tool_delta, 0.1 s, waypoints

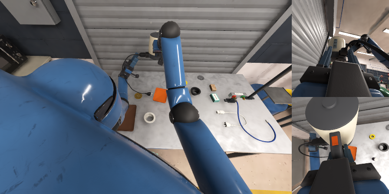R 78 360 575, -6 78 62, 100 3 5, 24. L -64 426 641, 56 -82 2, -4 -5 -100, 52. Base. Head 43 54. Camera 1609, 0 81 58, 100 0 0

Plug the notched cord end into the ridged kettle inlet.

R488492468502501500476 L580464472513497514500 B500500500 E499500
